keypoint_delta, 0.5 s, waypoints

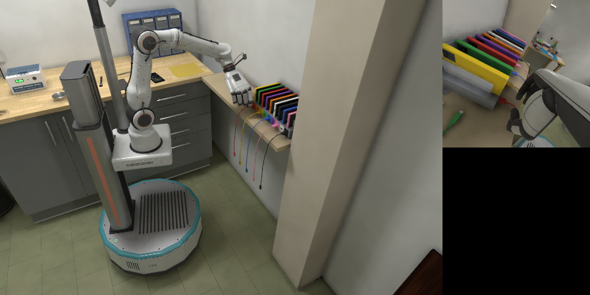R 121 787 1380, 17 98 6, 42 -2 -91, 13, tips 24 42 154, 24 91 156, 9 62 106, -14 57 93, -30 55 84. Base. Camera 1728, -1 61 79, 100 1 0

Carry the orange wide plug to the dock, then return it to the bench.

R424457539483501499506498517t500500500i499500500m500499499r500500500l500500500 B500500500
